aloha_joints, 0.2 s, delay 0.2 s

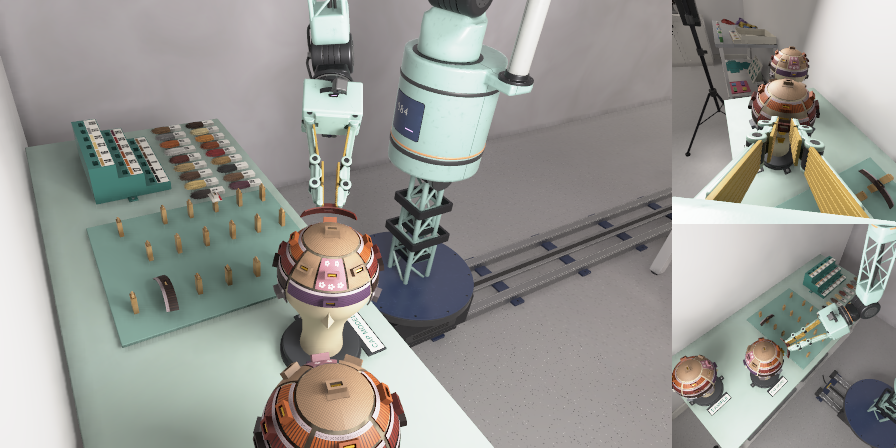R joints -16 51 142 -41 -69 -10, 617 389 265, 40 76 -51, 88 -47 0, 21. Torso joints 227. Camera 1041 1067 788, -44 -68 -59, -87 50 8
[-0.288, 0.898, 2.480, -0.713, -1.206, -0.182, 0.12, 0.227]

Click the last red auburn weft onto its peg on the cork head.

[-0.296, 0.919, 2.457, -0.717, -1.219, -0.180, 0.00, 0.227]
